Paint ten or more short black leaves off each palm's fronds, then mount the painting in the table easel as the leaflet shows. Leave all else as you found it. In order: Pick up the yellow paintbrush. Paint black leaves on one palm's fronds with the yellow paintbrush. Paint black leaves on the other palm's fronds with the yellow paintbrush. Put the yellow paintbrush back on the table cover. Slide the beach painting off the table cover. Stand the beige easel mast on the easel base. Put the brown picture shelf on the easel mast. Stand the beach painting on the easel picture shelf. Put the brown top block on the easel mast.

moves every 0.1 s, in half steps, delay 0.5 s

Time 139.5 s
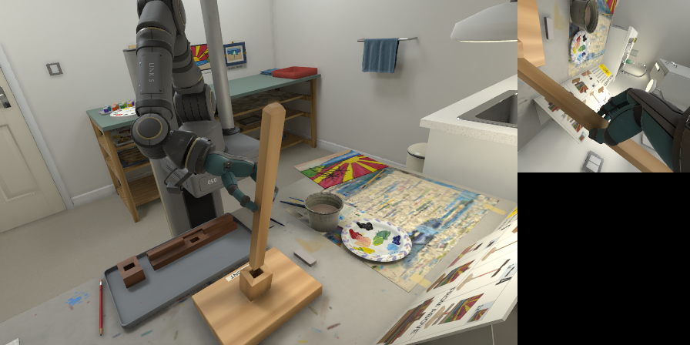C526 R497565352550550429581503559020t513521605i518553605m503553606e451489429

R496514503
hold
R499504502
hold
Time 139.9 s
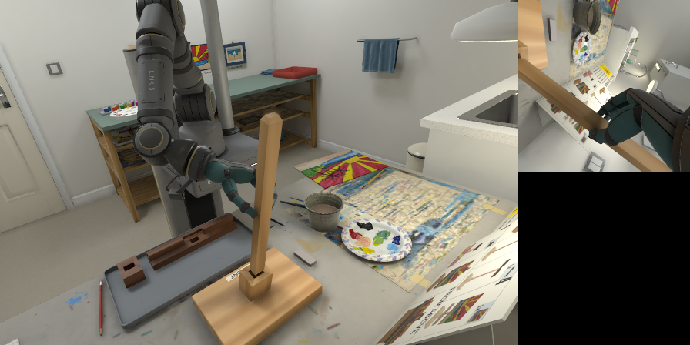C526 R496569354550549429581502559020t513521605i518553605m503553606e451490427

hold
hold
Rt502518495i499491497m501493497
Rt504530489i499484494m501489495
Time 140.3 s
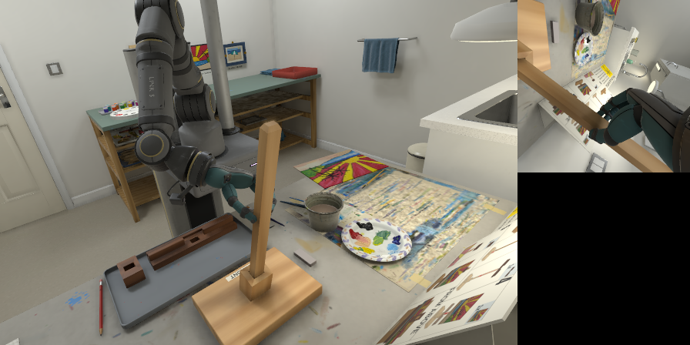C526 R496572354550549429581502558020t512521605i518553605m503553606e450491427

Rt506538481i499478490m501486493
Ri499478490
R499508502t506537482i499477490m501485493
R496516503i501477490
R496524505e490508489
R494530504
R496532505
R495534506
